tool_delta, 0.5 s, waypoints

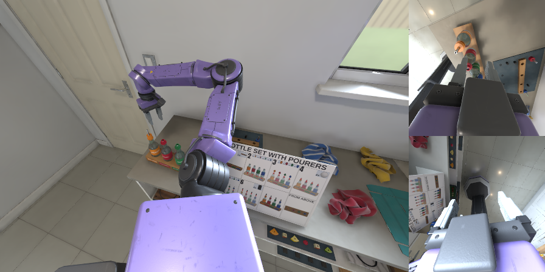R 438 270 -115, 0 100 0, 9 0 -100, 94. L -244 429 535, -1 100 1, 73 0 68, 43. Base. Head 85 46. Camera 703, 0 72 70, 100 0 0

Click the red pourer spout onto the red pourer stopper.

R500499500 L483624543500499511500 B500500500 E499500
